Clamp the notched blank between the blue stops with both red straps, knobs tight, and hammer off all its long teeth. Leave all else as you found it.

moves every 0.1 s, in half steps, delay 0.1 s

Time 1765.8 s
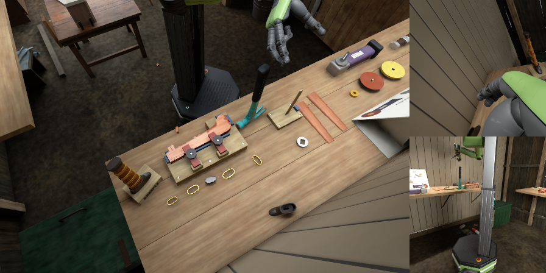C565 R558602357559551437421518441096t515488623i524606624m506606626r490540566e481591396

B487500479
B477501466
R486496503 B468501457
B461501450
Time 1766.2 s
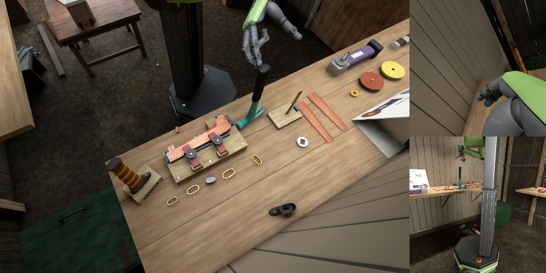C565 R532602354551551430415518451096t515488623i524606624m506606626r490540566e460591402

B456501442
B454502435
R501500503 B454502433
B457501435
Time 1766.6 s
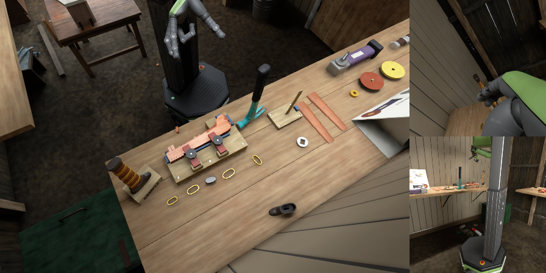C565 R483602360536551422407518469096t515488623i524606624m506606626r490540566e422591421

B461501442
B467500450
B475500462
R508500497 B485499477
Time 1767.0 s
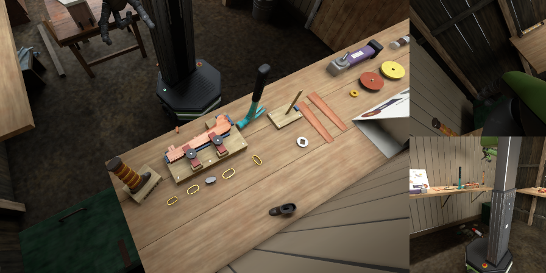C565 R447602372524550417403518483096t515488623i524606624m506606626r490540566e396591441

hold
hold
hold
R502500498
